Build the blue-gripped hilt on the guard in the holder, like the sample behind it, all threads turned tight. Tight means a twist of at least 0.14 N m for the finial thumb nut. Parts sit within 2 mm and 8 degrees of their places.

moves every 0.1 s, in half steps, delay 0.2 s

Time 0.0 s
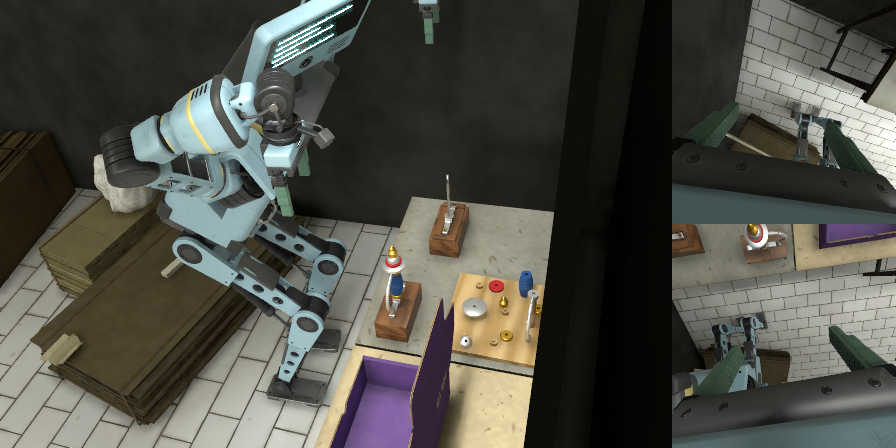C540 R450707516500600499477499403110e377678520 L533722694501600500477500403110e475680743

hold
R500496500e501502493 L500496500
R497484500e502500481 L500482500e496484499
R497468500e503490477 L497468500e494468498
R498456499e507478479 L497456500e493458496
R500450500500500500500e507470485 L500448500e494454495
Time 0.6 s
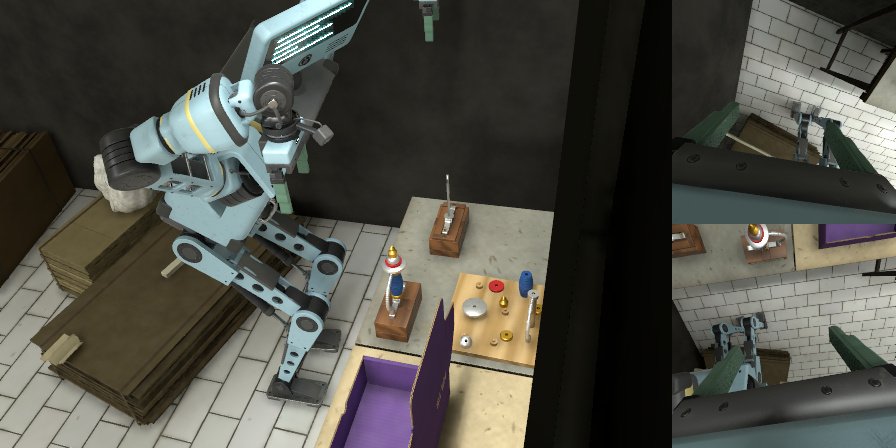C540 R450703516500600499477499403110e377677517 L532718694501600500477500403110e474677743

R500452500e503466490 L500450500e494454495
R500454500e502466491 L500454500501500498500e495456496
R500458500e502466491 L500458500e494458498
R500460500498500499500e501464493 L500460500498500499500e496458499
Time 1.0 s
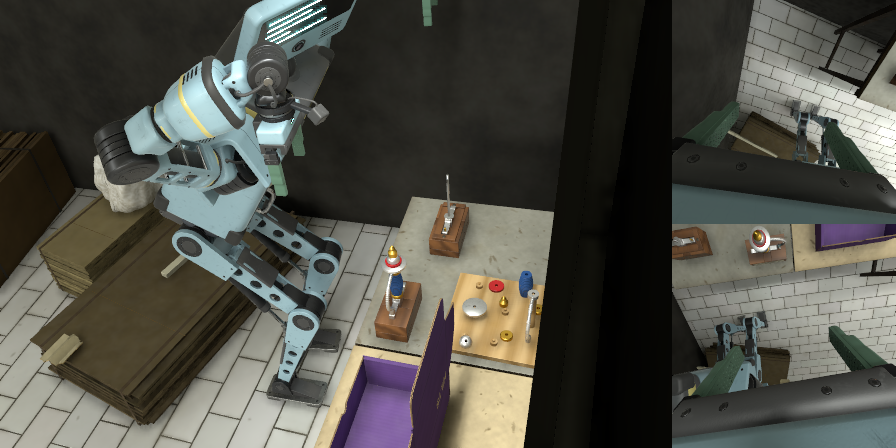C540 R449693516500600499477499403110e379670515 L532707694501600500477500403110e473667742

R500458500e499462494 L500458500e497458497
R500458500e501462496 L500458500e497456497
R500460500e502462494 L500460500e497456495
R503464500502500501500e504464493 L503466500502500501500e498458496
